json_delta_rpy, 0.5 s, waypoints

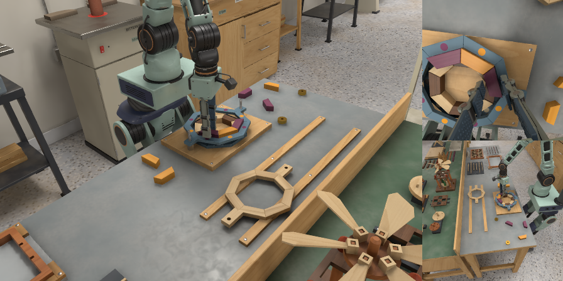R 349 -97 76, -1 0 -100, 40 -92 0, 34. Base. Camera 1014 -745 662, -59 58 -56, 73 69 -5

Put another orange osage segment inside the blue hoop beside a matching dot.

{"arm": {"position": {"x": -3.7, "y": -65.4, "z": 64.1}, "rotation": {"roll": -0.1, "pitch": -0.4, "yaw": -6.2}, "grip": 0.27}}
